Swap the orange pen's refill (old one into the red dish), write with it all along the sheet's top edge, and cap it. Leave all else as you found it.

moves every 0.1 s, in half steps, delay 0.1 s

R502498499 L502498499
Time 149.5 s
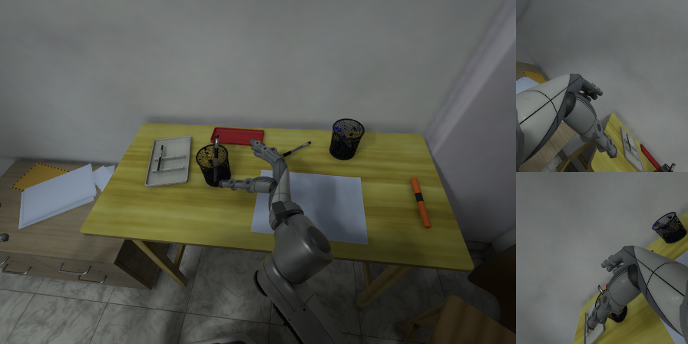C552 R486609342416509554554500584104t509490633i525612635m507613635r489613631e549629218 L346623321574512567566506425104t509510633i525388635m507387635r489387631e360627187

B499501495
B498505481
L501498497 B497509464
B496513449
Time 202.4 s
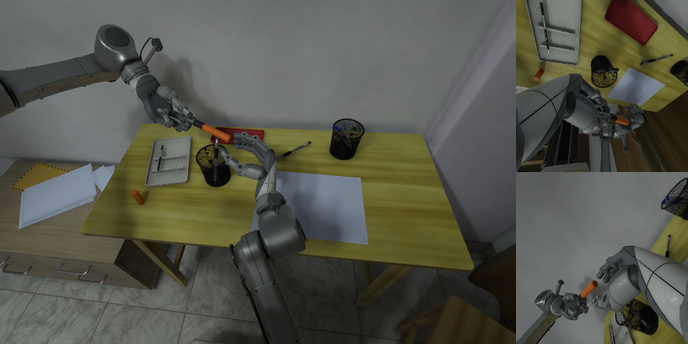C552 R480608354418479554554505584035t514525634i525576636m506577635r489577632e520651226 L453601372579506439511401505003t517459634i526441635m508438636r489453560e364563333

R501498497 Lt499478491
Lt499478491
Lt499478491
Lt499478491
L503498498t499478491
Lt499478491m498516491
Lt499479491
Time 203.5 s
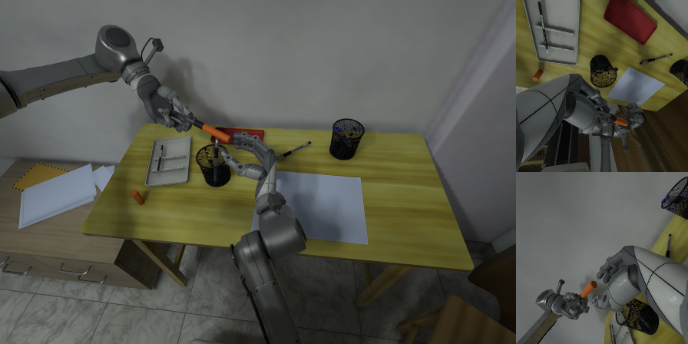C552 R480608354418479554554505584035t514525634i525576636m506577635r489577632e521651226 L454601372579506439511401505003t517459633i526441635m507439635r489453560e364564333

R500494500496500498500t501504500i500494500m500495500r500494500 Lt499479492
R498488501496500493500m500495500 Lt499479492
R493480504495500489500t501504500 Lt499479491
R488474508491500487500t500508498i499495498m500498499 Lt499479491
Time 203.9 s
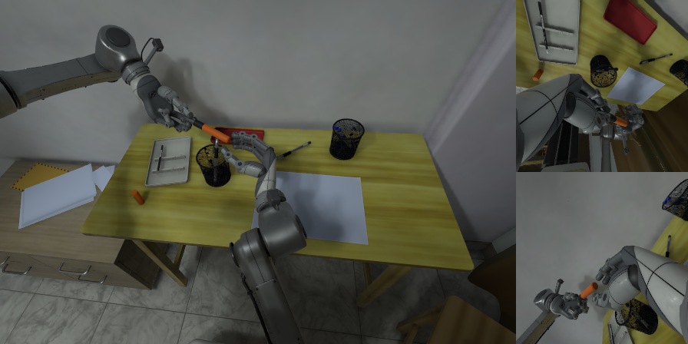C552 R480607355418483554554506584027t515529634i525571636m506572635r489572632e522651227 L454601372579506439511401505003t517459634i526442635m507439635r489453560e364564333

R481478512492500488500t500499500i500500499m500499500 Lt499479491
R476486515t500501500i500499500 Lt499479492
R475490516499498498500t500508498i500496499m500497499 Lt498479492
R474494515t501517495i499491497m500495498 Lt498479492
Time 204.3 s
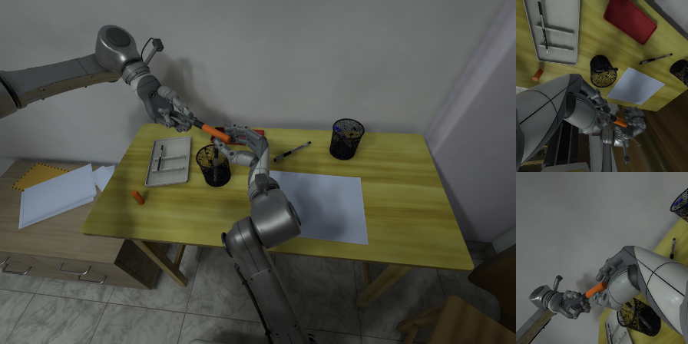C552 R476603358417491555554506584022t515531634i525569635m506570635r489571632e522650234 L454601372579506439511401505003t517459633i526441635m507439635r489453560e364564333

R480496510t499497501i500503501m500501500 Lt498479492
R487496506 Lt498479491
Rt498488503m500503501 Lt498479491
Rt499496501 Lt498479491
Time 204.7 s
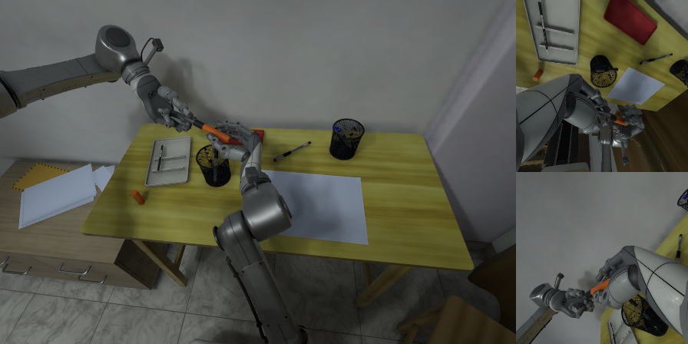C552 R472603361416491554554506584022t516532634i525570635m506570635r489571632e519650238 L454601372579506439511401505003t517459633i526441635m507439635r489453560e364564333

Lt498479492
Rt500501500 Lt498479492
Rt501503500i500497500m500499500r500497500 Lt498479492
Rt501506500i500494500m500496500r500494500 Lt498479492
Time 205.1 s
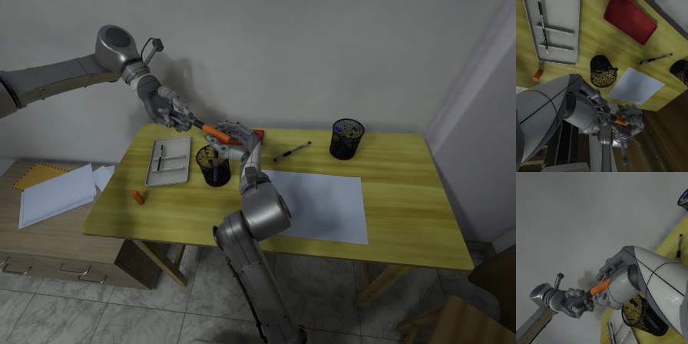C552 R472603361416491554554506584025t515530634i525571636m506571635r489571632e519650238 L454601372579506439511401505003t517459634i526441635m507439635r489453560e364564333

R501498497502502499500i500494500r500494500 Lt498479491
Rt501505500i500494500m500495500r500494500 Lt498479491
Rt501505500i500494500m500495500r500494500 Lt498479492
Rt501505500i500494500m500495500r500494500 Lt498480492
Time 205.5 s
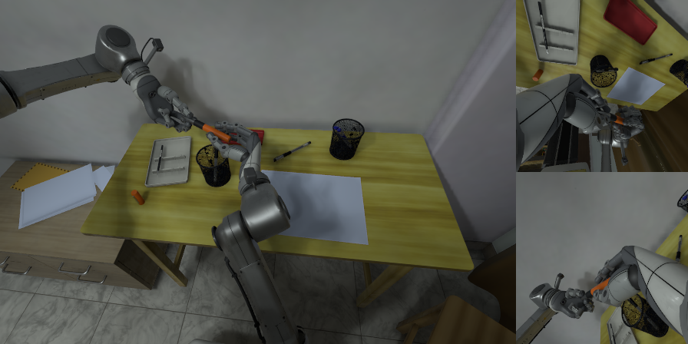C552 R472603360417491555554505584012t516536634i525563636m506566635r489564632e518650237 L454601372579506439511401505003t517459633i526441635m507439635r489453560e364564333

R503500498t500500499i500493500m501500500r500494499 Lt498480492
Rt501507498i499496498m500498499 Lt498479492
Rt502521492i498491495m500494497 Lt498479492
Rt503526490i498490494m499492497r500499500 Lt498479492
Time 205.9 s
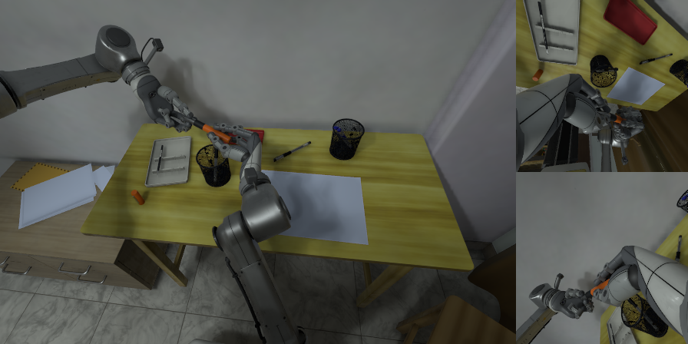C552 R472603360417491555554505584007t516538634i525557636m507565635r489557631e518650237 L454601372579506439511401505003t517459634i526441635m507439635r489453560e364564333

Rt502522491m499491496 Lt498479492
R501498497t501518493i499494498m499488495 Lt498479491
Rt500514495i499494498 Lt498479491
Rt500515494 Lt498479491
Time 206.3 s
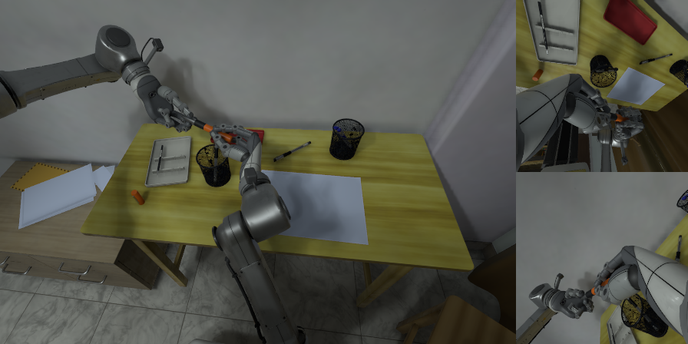C552 R472603360417491555555505584000t518544633i524553633m506567636r489556631e518650237 L454601372579506439511401505003t517459634i526442635m507439635r489453560e364564333

Rt500516494m501486494 Lt497479492
Rt500516494m500489495r500499500 Lt497479492
Rt499510497i500503501m500490496 Lt497479492
Rt497493502i502522506m500505500r500490491 Lt497479492
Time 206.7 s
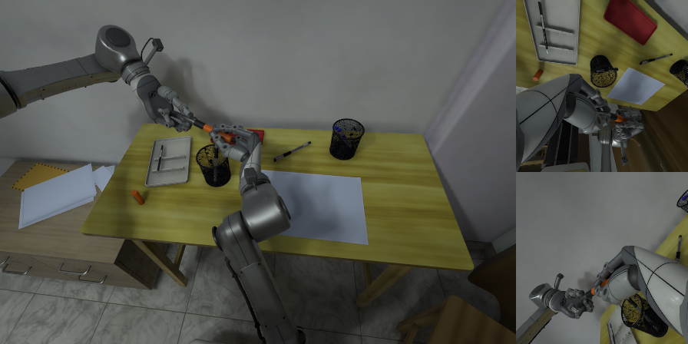C552 R472603360417491555555505584001t517543633i524552633m506567636r489556631e518650237 L454601372579506439511401505003t517460634i526442635m507439635r489453560e364564333

Rt494471504i502542506m501524502r500481470 Lt497479491
Rt492455501i502546501m501539500r501486451 Lt497479491
Rt493459497i499530497m501538498r501498456 Lt497479491
Rt496475496i498515497 Lt497479492
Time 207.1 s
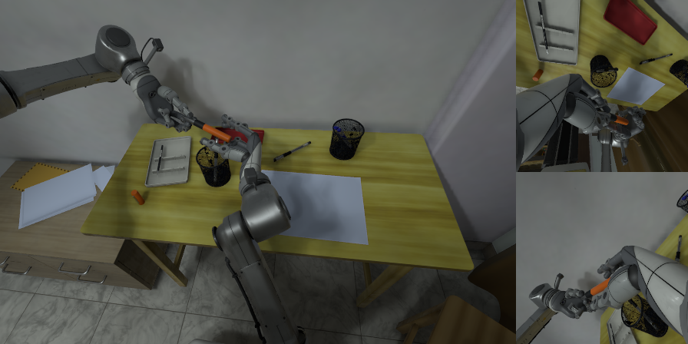C552 R472603360417491555554505584074t511507637i527597639m507598638r489537588e518650237 L454601372579506439511401505003t517459633i526442635m507439635r489453560e364564333

Ri499513497 Lt497480492
Rt499496499i500511497r500502497 Lt497479492
Rt500503500i500504499m500498500r499502497 Lt497479492
Rt501506500i500498499m500495500 Lt497479492
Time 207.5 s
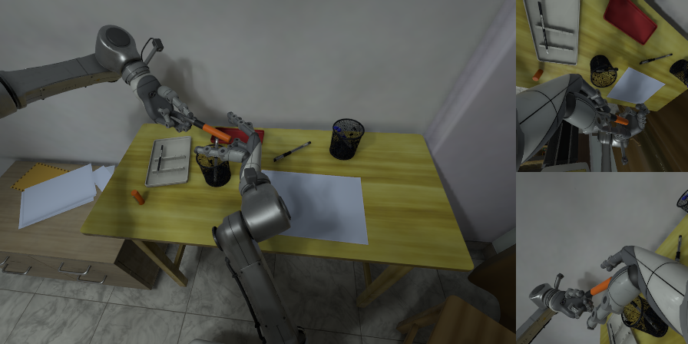C552 R472603360417491555554505584104t509491633i525611635m507612635r490542573e518650237 L454601372579506439511401505003t517460634i526442635m507439635r489453560e364564333

R501500497t501506500i500496500m500494500r500501499 Lt497479492
Rt501505500i500496500m500495500 Lt497479492
Rt501506500i500495500m500495500 Lt497479492
Rt501506500i500495500m500495500 Lt497479492
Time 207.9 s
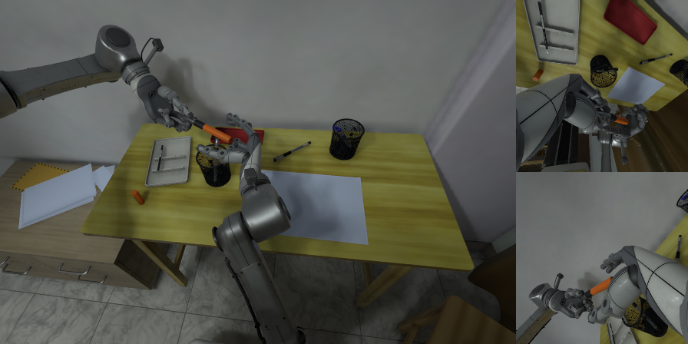C552 R472603360417491555554505584091t510499634i525606635m507606635r489544571e518650237 L454601372579506439511401505003t517460634i526442635m507439635r489453560e364564333

Rt501506500i500496500m500495500 Lt497479492
Rt501506500i501495500m500495500 Lt497479491
Rt501506500i500495500m500495500 Lt497479491
Rt501506500i500495500m500495500 Lt497479492
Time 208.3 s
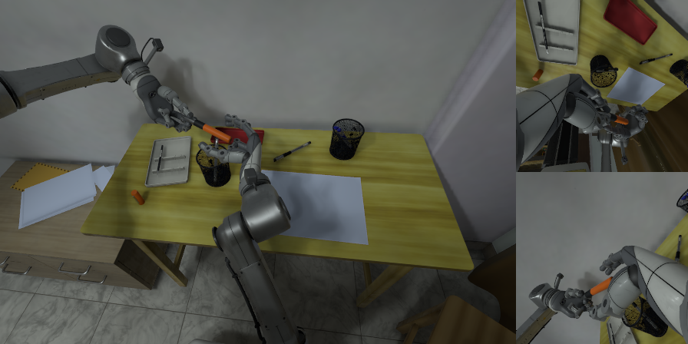C552 R472603360417491555554505584076t511506634i526599635m507599635r489544571e518650237 L454601372579506439511401505003t517459634i526442635m507439635r489453560e364564333

Rt501505500i500495500m500495500 Lt497480492
Rt501505500i500495500m500495500 Lt496480492
Rt501505500i500495500m500495500 Lt496479492
Ri500495500m500495500 Lt496479492
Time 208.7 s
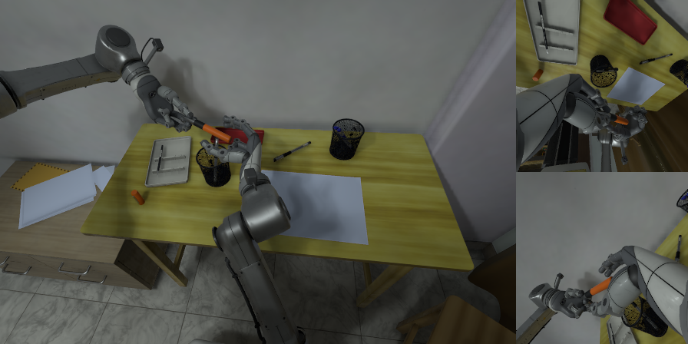C552 R472603360417491555554505584064t512513634i525593635m507593635r489544571e518650237 L454601372579506439511401505003t517459634i526442635m507439635r489453560e364564333

Rt501504500i500495500m500495500 Lt496479492
Ri500495500m500495500 Lt496479492
Rt500503500i500495500m500495500 Lt496479492
Rt500503501i500495500m500495500 Lt496479492
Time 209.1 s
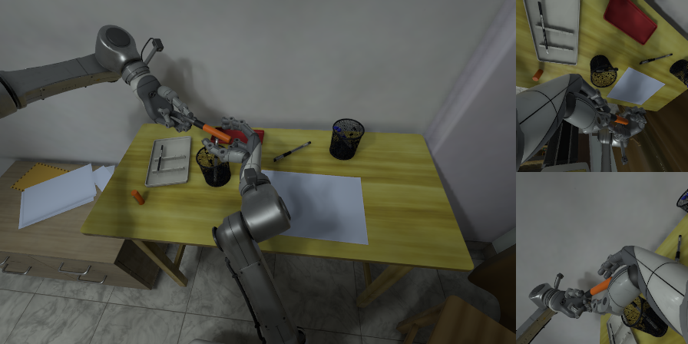C552 R472603360417491555554505584053t513517634i525586635m507586635r489544571e518650237 L454601372579506439511401505003t517460634i526442635m507439635r489453560e364564333

Rt500503501i500495500m500495500 Lt496479492
Rt500503500i500495500m500495500 Lt496479492
Rt501504500i500495500m500495500 Lt496479492
Rt501504500i500495500m500495500 Lt496479492
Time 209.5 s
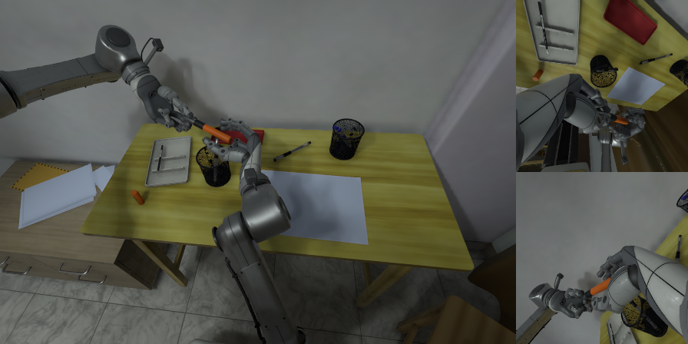C552 R472603360417491555554505584043t514521634i525580635m507580635r489544571e518650237 L454601372579506439511401505003t517460634i526442635m507439635r489453560e364564333

Rt501504500i500495500m500495500 Lt496479492
Rt501504500i500495500m500495500 Lt496479492
Rt501504500i500495500m500495500 Lt496479492
Rt501504500i500495500m500495500 Lt496479491
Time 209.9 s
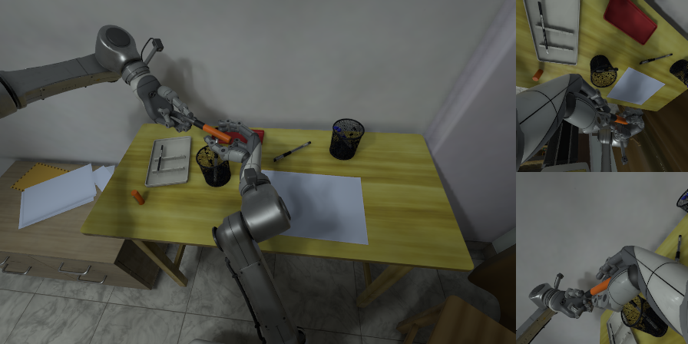C552 R472603360417491555554505584031t515526634i525573635m507573635r489544571e518650237 L454601372579506439511401505003t517460634i526442635m507439635r489453560e364564333

Rt501504500i500495500m500495500 Lt496479491
Rt501504500i500495500m500495500 Lt496479492
Rt501504500i500495500m500495500 Lt496480492i497509496m499516491
Rt501504500i500495500m500495500 Lt496480492
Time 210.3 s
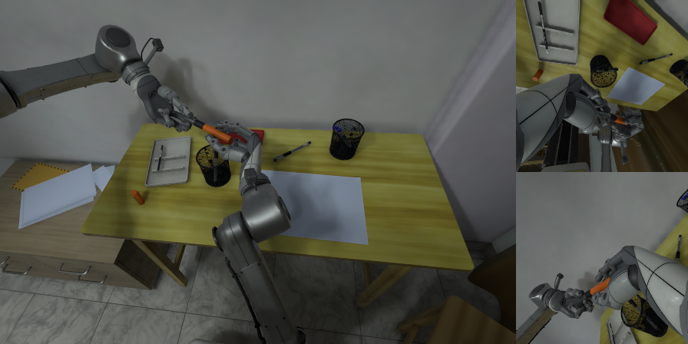C552 R472603360417491555554505584020t515531634i525567636m507567635r489544571e518650237 L454601372579506439511401505003t517459634i526442635m507439635r489453560e364564333

Rt501504500i500494500m500495500 Lt496479492
Rt501504500i500494500m500501500 Lt496479492m497515492
Rt501504500i500498499m500501499 Lt496478492
Rt501504500i500500499 Lt496478491m498515491
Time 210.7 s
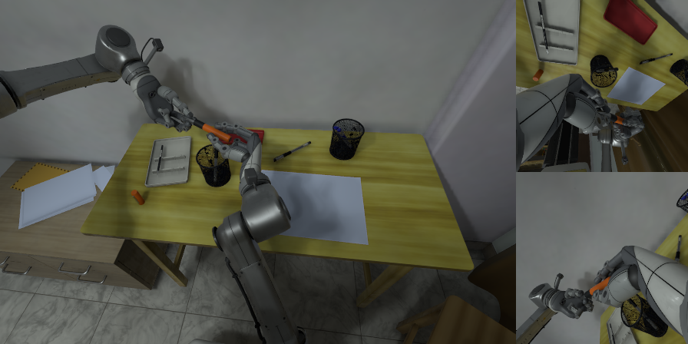C552 R472603360417491555555505584011t516535634i526561636m507565636r489544571e518650237 L454601372579506439511401505003t517460634i526442635m507439635r489453560e364564333

Rt500505499i499496499m500496499 Lt496479492m499515491
Rt501512496i498491498m499491498r500500497 Lt496479492
Rt501517493i498489496m499489496 Lt496479492
Rt502521492i498490496m499489495r500500497 Lt495480491i498510496m502513492
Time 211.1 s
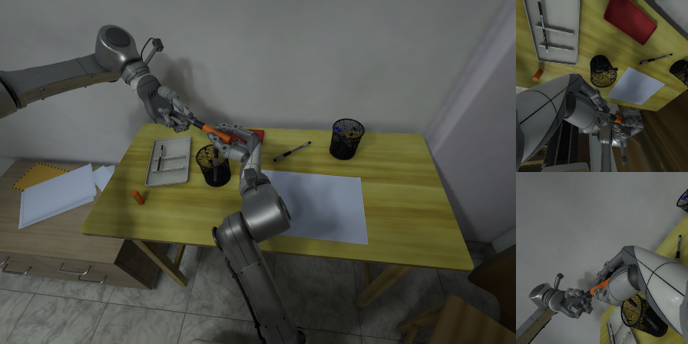C552 R472603360417491555554505584007t516538634i525558635m506563635r489544569e518650237 L454601372579506439511401505000t517458633i526440635m503445632r489453560e364564333

Rt502522492m500489495r500500497 Lt502479491i497513495m503504499
Rt501521492m500488495r500500497 Lt502479491m502504499
Rt501521492m500487494r500500497 Lt502480492m501504499
Rt501521492i499495499r500501497 Lt502482493
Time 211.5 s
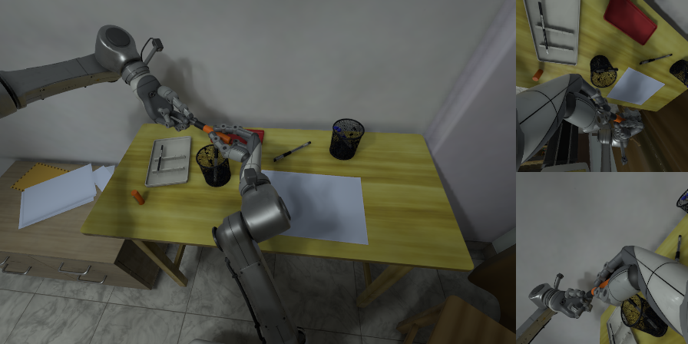C552 R472603360417491555555505584003t517540634i524554634m507564635r489544566e518650237 L454601372579506440511401505000t518456633i528438636m506446632r489453560e364564333

Rt501521492i499496499r500501497 Lt501486494i496512495m500503499
Rt501521491r500501497 Lt501488495i496511496m500502499
Rt501521492 Lt500490496i496510496m500501500
Rt500521492m499486493r500501498 Lt500491497i497510497m501501500
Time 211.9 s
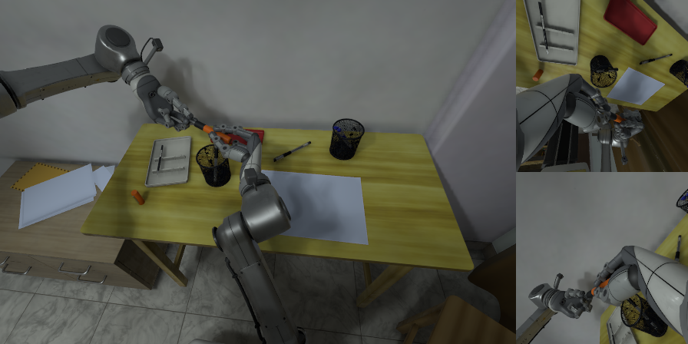C552 R472603360417491555555505584003t517540633i525554634m507564635r489545562e518650237 L454601372579506440511401505000t518456633i527438636m506446632r489453560e364564333

Rt500520492 Lt500492497i497509497m501500500
Rt500520492r499501499 Lt500493497
Rt500520492 Lt500493497
Rt500520492 Lt500493498m500500501
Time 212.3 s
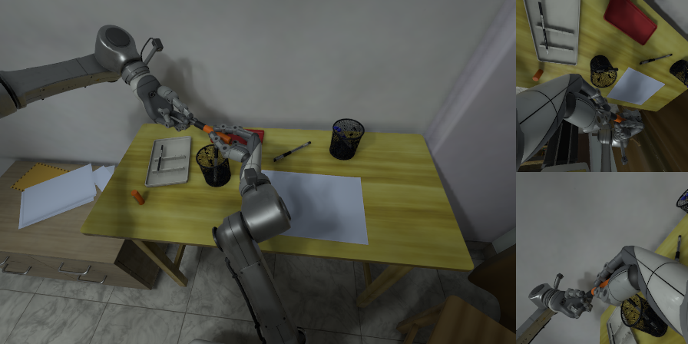C552 R472603360417491555555505584003t517540634i524554634m507564635r489546560e518650237 L454601372579506439511401505000t517456633i528437636m506446632r489453560e364564333

Rt499499499i501508502m500499500 Lt500493498i497509497
Rt498486499i500508501m500498500 Lt500493498
Ri500507501m500497500 Lt500493498
Rt498484499i500505501m500496500
Rt499496501i500501501m500499500
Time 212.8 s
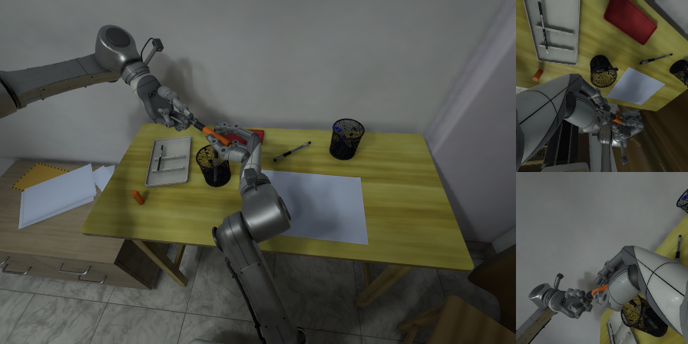C552 R472603360417491555555505584016t515529633i525562635m507562635r488546560e518650237 L454601372579506439511401505000t517457633i528437636m506446633r489453560e364564333

Rt500503501m500501500
Rt501507501i500499499m500502500
hold
Lt500493497
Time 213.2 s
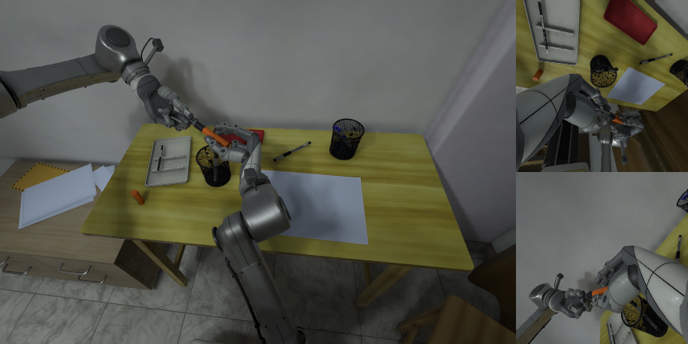C552 R472603360417491555554505584019t515527634i525563636m507562635r488546560e518650237 L454601372579506439511401505000t517457633i528437636m506446633r489453560e364564333

Lt500493497
Lt500493497
Lt500493498
hold
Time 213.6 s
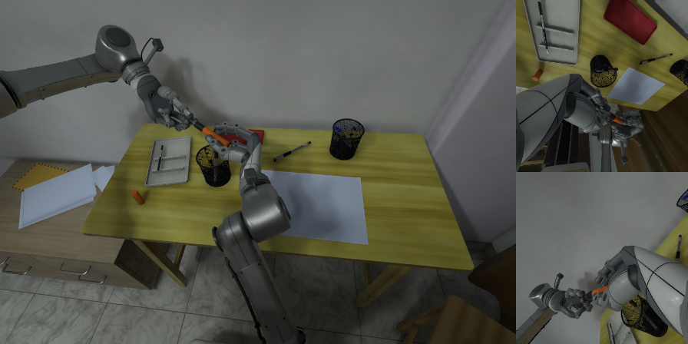C552 R472603360417491555554505584017t515529634i525563635m507562635r488546560e518650237 L454601372579506439511401505000t517457633i528437636m506446633r489453560e364564333

hold
hold
R498500497500502500500
R497502495501504502500
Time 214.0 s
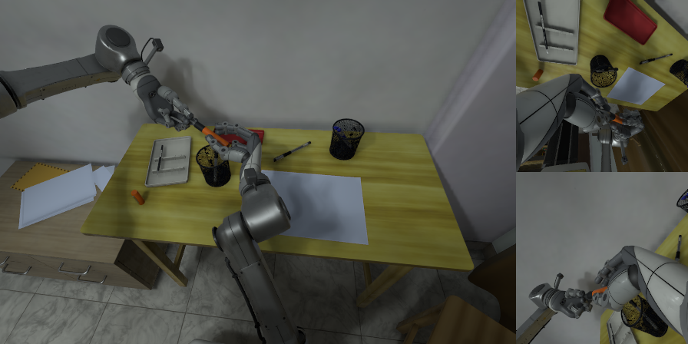C552 R472603360417491555554505584017t515529634i525563635m507562635r488546560e518650237 L454601372579506439511401505000t517457633i528437636m506446633r489453560e364564333

R495506492502506503500
R492506488503508505500
R495506489503508505500
R497504492
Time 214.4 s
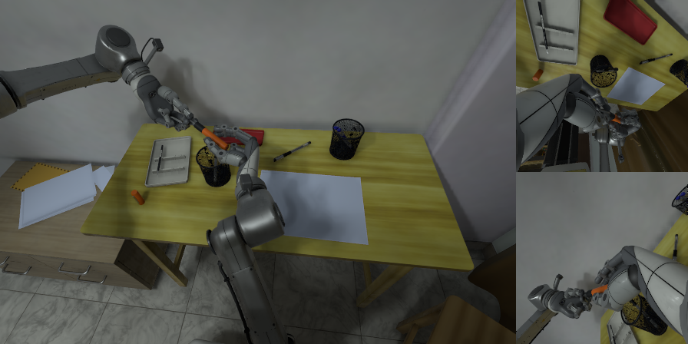C552 R471604359419489558558505581017t515529634i525563635m507563636r488546560e510651234 L454601372579506439511401505000t517457633i528437636m506446633r489453560e364564333

R498502494501502502500e493500497
hold
hold
Rm500500499
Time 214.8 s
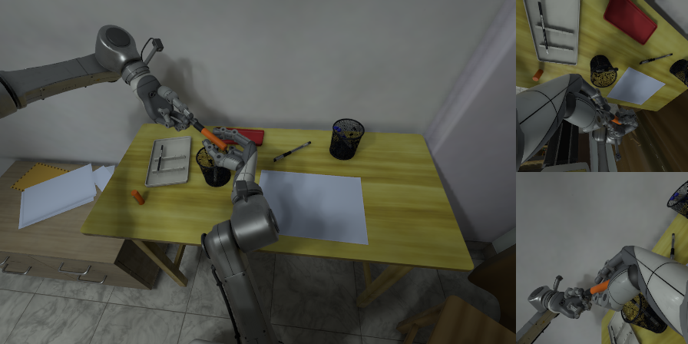C552 R470605358421487560560505580017t515529634i525563635m507563636r488546560e507652231 L454601372579506439511401505000t517457633i528437636m506446633r489453560e364564333

Rt501506500i499491497m500491495
Rt502514500i499488496m499487494
Rt502515499m499488493
Rt503516498i498490495m499488492
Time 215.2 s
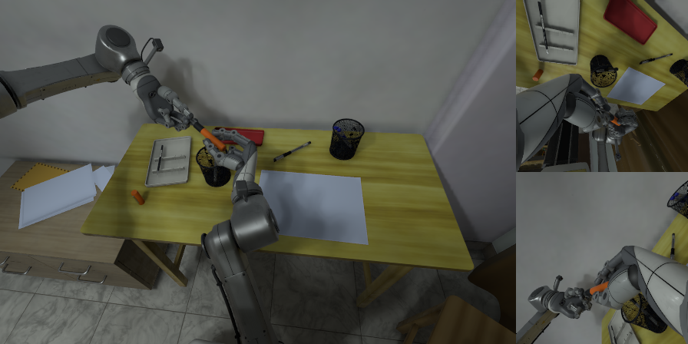C552 R470605358421487560560505580009t515532635i524557634m506557633r488546560e507652232 L454601372579506439511401505000t517457633i528437636m506447633r489453560e364564333

Rt504521496i497488494m500488492
Rt505525494i497487494m500488492
Rt505526493i497487494
R499496498501500502500m497491494
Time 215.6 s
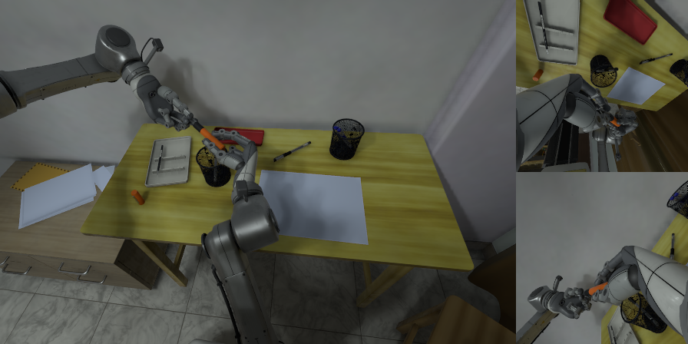C552 R470605358421487560560505580008t515531637i524555633m509556632r488546560e507652231 L454601372579506439511401505000t517457634i528437636m506446633r489453560e364564333

hold
hold
hold
Lt500503500i499498500m500499500
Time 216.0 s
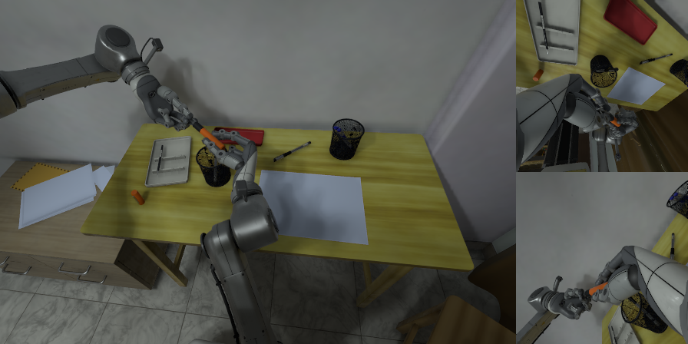C552 R470605359421487560560506580009t515532637i522556633m508557631r488546560e506652231 L454601372579506439511401505000t517457634i528437636m506447632r489453560e364564333

Lt500502499m500499500
Li499498500m500500501
Lt500502499i499498500m500500501
Lt499505500i500498500
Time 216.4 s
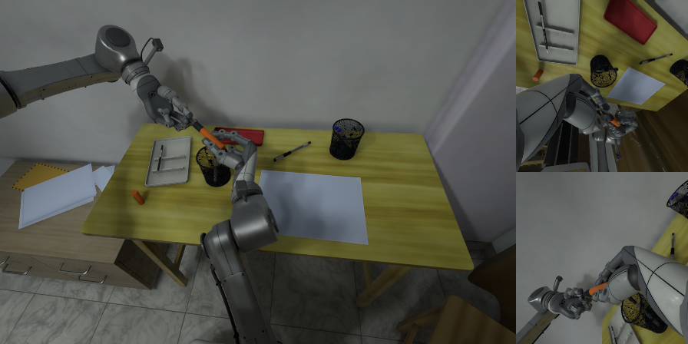C552 R470605359421487560560506580009t515532637i522556633m508557631r488546560e506652231 L454601372579506439511401505002t517459633i527434637m506447632r489453560e364564333

Lt499507501i501498500m500499500
Lt499508501i501498500
Lt499508501i501498500
Lt499507500i501497500
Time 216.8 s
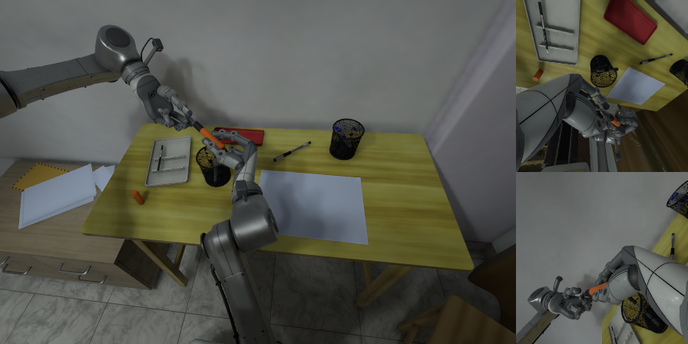C552 R470605359421487560560506580009t515532637i522556633m508557631r488546560e506652231 L454601372579506439511401505010t516466633i527432637m506448632r489453560e364564333

Lt499505500i501497500
Li501496501
Lt500501500
Lt501495501i497503499m501481504r500502508
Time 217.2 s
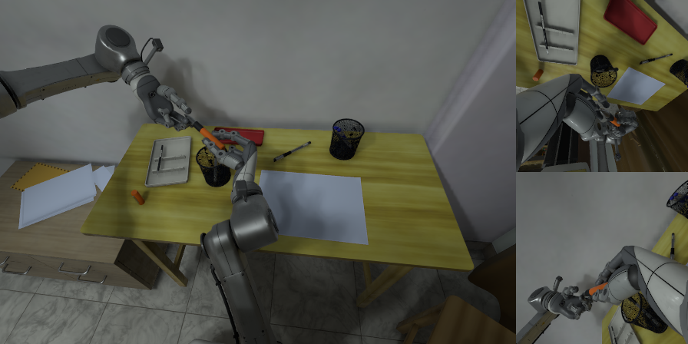C552 R470605359421487560560506580009t515532637i522556633m508557631r488546560e506652231 L454601372579506439511401505019t515473634i529428637m506448632r489453560e364564333

Lt500497501i497502498m502477504
R501498497 Lm502475503r500501507
Lm501489501r500501505
Lm500501500r500501503
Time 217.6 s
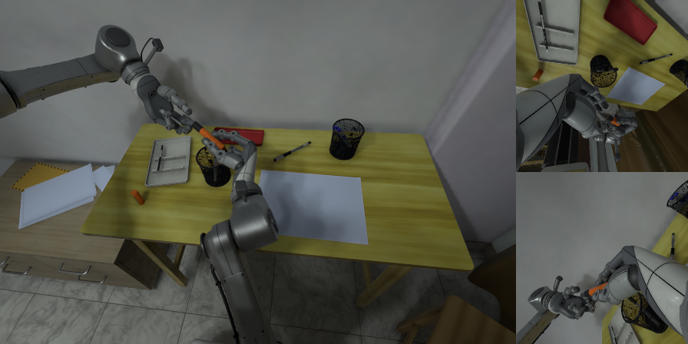C552 R470605359421487560560505580009t515531637i522556633m508557631r488546560e506652231 L454601372579506439511401505027t515470635i526429636m507425636r489455568e364564333

Lm499506500
L501498497502500499500m499506500
R502496499499498498500 L501498497517502486500
R503494501499494498500 L501498497537502472500
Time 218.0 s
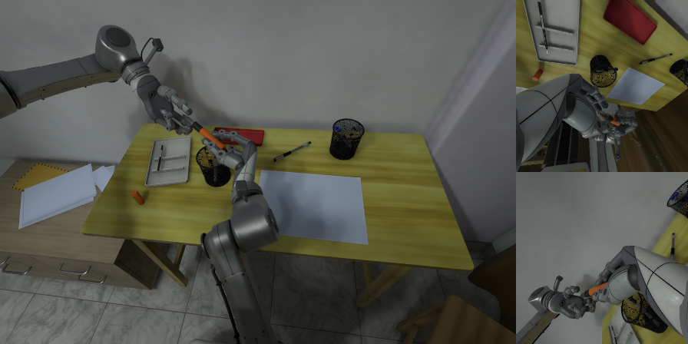C552 R470605359421487560560505580009t515531637i522556633m508557631r488546560e507652231 L454601372579506439510401504027t515471635i526429636m507427636r489456571e364564333

R502492503498490497500 L498500497559504455500
R503492505497488495500 L498498497576504441500
R504490507497488495500 L498498497584504434500
R504492507497488495500 L499498498582504435500e453598449
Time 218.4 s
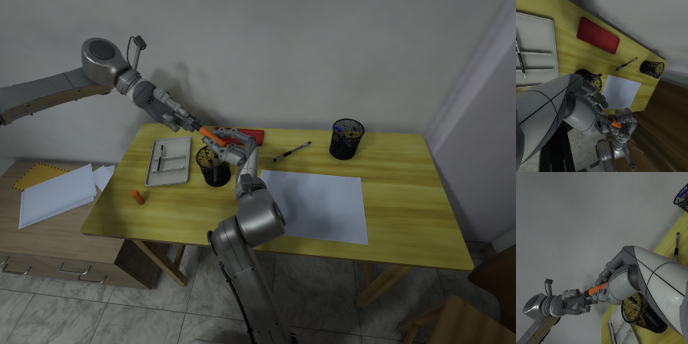C552 R470604359417490555555505584009t515531637i522556633m508557631r488546560e516651236 L454601372579505439480408465026t515471635i526428636m507428636r489456571e351571327

R503492505497490495500 L499498498568502447500
R505494504498494497500 L501500497549502461500
L501500497526500478500
L501500497
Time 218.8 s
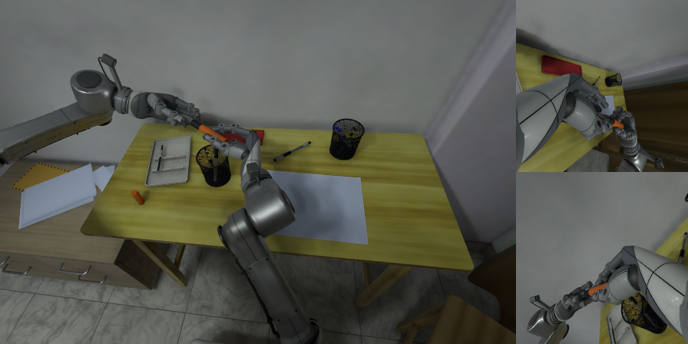C552 R471603361413494549549506587009t515531637i522556633m508557631r488546560e526648241 L454600372579506439450450430026t515471635i526428636m507428636r489456571e344589318

hold
hold
L502498496t500497500i500502500m500503500
Lt500495499m500503499
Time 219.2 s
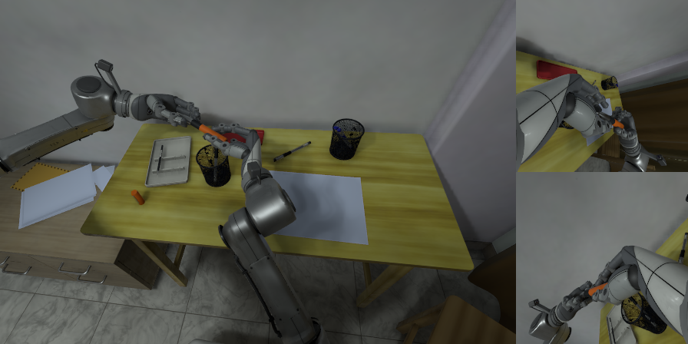C552 R471603361413494549549506587009t515531637i522555633m508557631r488546560e527648241 L454601372579505440448454428026t515470635i526429636m507429636r489456571e344592317

L501498494t501485496i499507498m500508497r500500498
Lt500498499i500501499m500502499r500501500
Lt500492498i499504499m500504499r500500499
Lt499505501i500498501m500497501r500500501
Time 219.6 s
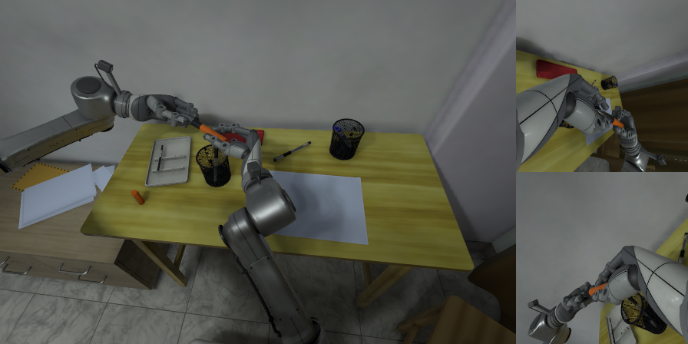C552 R471603361413494549549506587009t515531637i522555633m508557631r488546560e526648241 L454601371579505440448454428014t516464633i525433634m507434634r489457571e344592317

Lt499505501
Lt499506502m500497501
Lt501493501i500507500m500507501
Lt503483498i499512497m500512495
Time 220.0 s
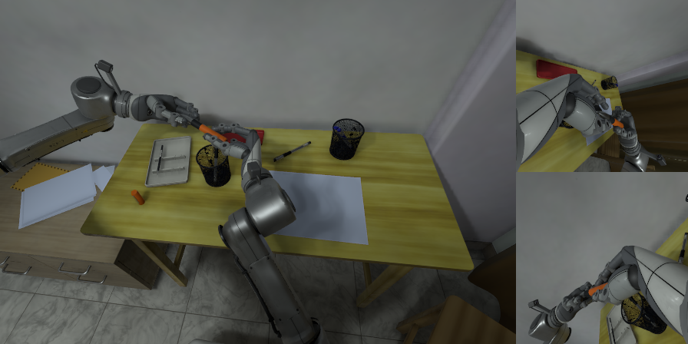C552 R471603361413494549549506587009t515531637i522555633m508557631r488546560e526648241 L454601371580505440448454428020t515468635i525432635m507432635r489457571e344592317

Li498513496m499513494
Lt504479494i498513495m499512493
Lt505472490i498513494m499512493
Li498513494m500512493
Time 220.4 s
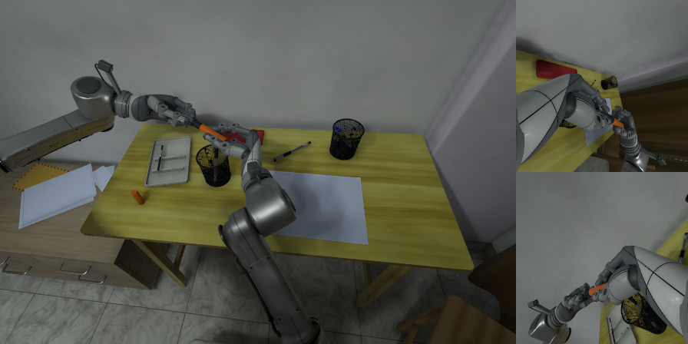C552 R471603361413494549549506587009t515531637i522555633m508557631r488546560e526648241 L454601371579505440448454428004t516461635i525442634m506440633r489457571e344592317

Li497513494
Lt505474490i496512494
L502496499m499510495
hold
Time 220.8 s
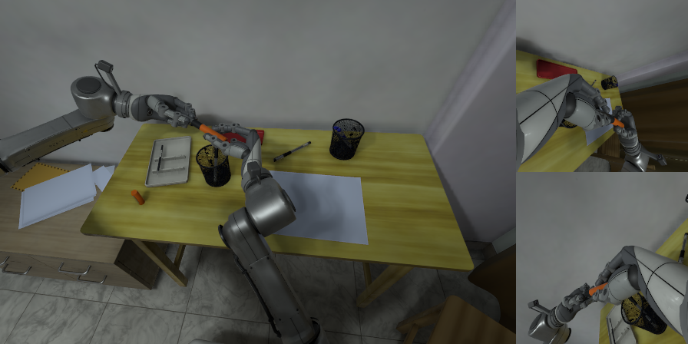C552 R471603361413494549549506587009t515531637i522555633m508557631r488546560e526648241 L454601371579505439448454428004t517461635i525442633m506440633r489457571e344592317

hold
hold
L502498499490500506500
L502498499478498517500
